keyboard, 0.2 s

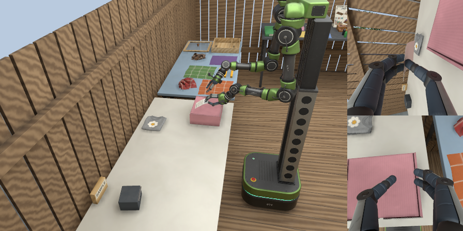R 212 1107 1976, -56 82 14, 24 0 97, 37, tips 0 -28 146, 12 26 147, -12 26 146. L 179 1073 1740, -95 21 23, 20 98 -4, 0, tips 0 6 145, 12 -7 146, -12 -6 146. Base. Camera 1299, -4 56 82, 100 7 0

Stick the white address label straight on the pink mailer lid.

R> a4 f1 w4 l2 x1 L> d6 f3 w16
